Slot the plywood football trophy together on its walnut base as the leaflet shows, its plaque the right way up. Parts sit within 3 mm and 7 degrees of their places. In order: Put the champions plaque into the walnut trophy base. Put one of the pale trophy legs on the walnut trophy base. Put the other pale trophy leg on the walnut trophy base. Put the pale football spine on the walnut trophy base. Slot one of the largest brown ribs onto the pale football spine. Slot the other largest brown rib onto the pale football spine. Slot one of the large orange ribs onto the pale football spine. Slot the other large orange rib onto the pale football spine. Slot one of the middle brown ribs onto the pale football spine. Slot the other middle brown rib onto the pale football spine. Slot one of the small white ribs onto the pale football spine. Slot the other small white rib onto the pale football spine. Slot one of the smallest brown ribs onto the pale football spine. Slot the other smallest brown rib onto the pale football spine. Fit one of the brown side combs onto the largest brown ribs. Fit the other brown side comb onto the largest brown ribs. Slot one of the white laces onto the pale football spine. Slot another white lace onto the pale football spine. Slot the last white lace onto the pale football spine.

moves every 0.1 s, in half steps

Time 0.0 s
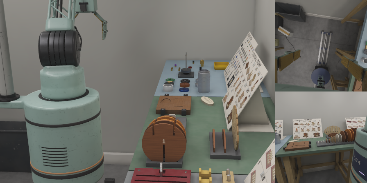C518 R423612863500600500599500487176e423464763

hold
B496500500
B487500500
B474500500
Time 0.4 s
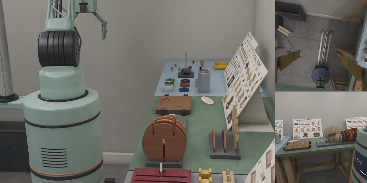C518 R423612860500600499599500487176e423464761

B461500501
B451501501
B445501500
B443500500
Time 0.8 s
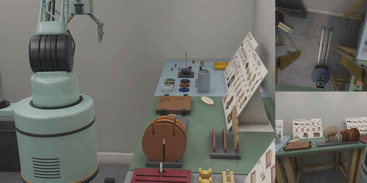C518 R419612838500600500599500487176e420464742

B443500501
B447501501
B454501501
B463500500
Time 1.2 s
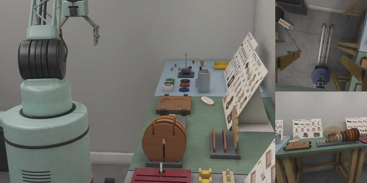C518 R416612816500600500599500488176e417464718

B475500500
B489500500
hold
hold
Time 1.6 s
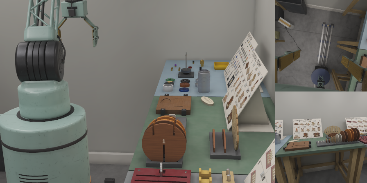C518 R416612811500600501599500488176e416463711

hold
hold
hold
R511502499
R524504494500498500500
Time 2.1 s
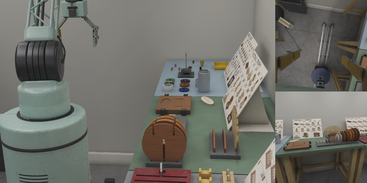C518 R416612811500600500599500488176e416464712

R546508489
R566512486500496500460
R587514481500496500460
R599518478500496500460
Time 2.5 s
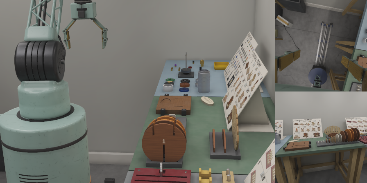C518 R430614808500600500600500491175e424463711

R603518477500494500500
R605518478501494498460
R603518477501496498460
R603518477499496498460
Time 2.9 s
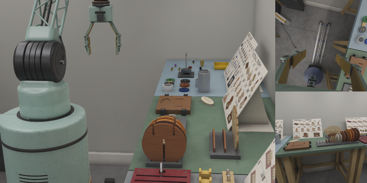C518 R453618803499600501600502495133e437463709

R605518478499494496460
R603518477499494496460
R603516477501496498462
R603518479501496498500
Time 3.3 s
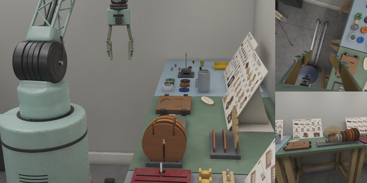C518 R476622798499600500600501499077e449466708

R603520477499494496500
R603518477499494496500
R603518477501496498500
R603518477501496498500
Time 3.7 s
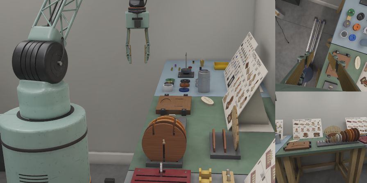C518 R498626793498600500600502503068e463469707

R603520477501494496500
R603520477499494496500
R603518477499494496500
R603518479501496496500
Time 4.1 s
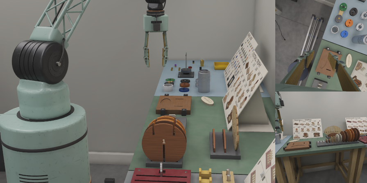C518 R521631788499600500600501508068e476474706

R603520477501496496500
R605518478501494496500
R603518477501494498500
R603520477501496498500
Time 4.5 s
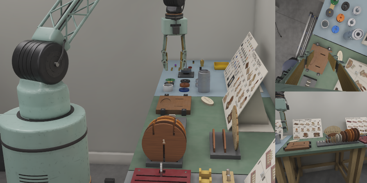C518 R544635782498600500599502512068e490481704

R603520477501496496500
R603520477501494496500
R603520477501494496500
R601528479501494496500
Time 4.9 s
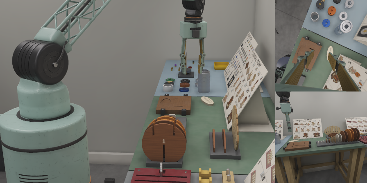C518 R567639777498600500599502516068e504490702

R587544481501496496500
R572562486501498496500
R546574489501498496500
R522572495
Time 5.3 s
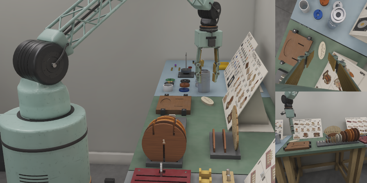C518 R583651773498600500598502519068e515503702

R506552500
R502532501
R498512499
R498504501
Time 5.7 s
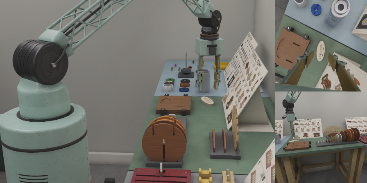C518 R584659773499600500598501519068e517507704

hold
hold
hold
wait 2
R499500502
